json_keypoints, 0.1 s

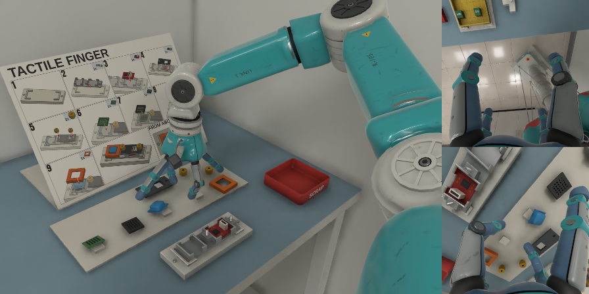R 355 -591 61, 4 6 -100, 73 -69 -1, 47, tips 0 -30 123, 96 0 109, 0 30 123, -96 0 109. L 415 -49 260, 0 0 -100, 0 -100 0, 126, tips 0 73 123, 73 0 123, 0 -73 123, -73 0 123. Camera 208 36 536, 10 -85 -51, -99 -14 4
{"right": {"points": [350.3, -597.8, 180.5, 330.3, -567.9, 61.2, 379.1, -613.9, 60.3], "thumb": [0.0, -30.4, 122.7], "index": [95.5, 0.0, 109.1], "middle": [0.0, 30.1, 123.5], "ring": [-95.7, 0.0, 109.0]}, "left": {"points": [415.6, -49.5, 380.4, 415.5, -122.5, 260.4, 415.5, 23.6, 260.4], "thumb": [0.0, 72.7, 123.1], "index": [72.8, 0.0, 123.1], "middle": [0.0, -72.8, 123.1], "ring": [-72.8, 0.0, 123.1]}}

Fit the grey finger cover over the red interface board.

{"right": {"points": [385.9, -626.6, 179.9, 369.8, -594.7, 60.5, 417.1, -642.4, 60.3], "thumb": [0.0, -31.0, 123.1], "index": [96.0, 0.0, 108.8], "middle": [0.0, 30.3, 123.4], "ring": [-95.7, 0.0, 109.3]}, "left": {"points": [415.9, -49.7, 380.3, 415.5, -122.6, 260.3, 415.6, 23.5, 260.4]}}
